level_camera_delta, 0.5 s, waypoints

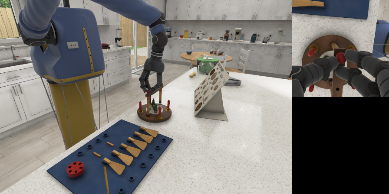R 21 339 847, -18 98 3, -83 -17 54, 1, tips 0 -15 176, 15 16 179, -15 2 174. Base. Camera 530, 0 42 91, 100 0 0

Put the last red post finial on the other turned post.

R499504499501500499503t500498500i500503500m500503500 B500500500
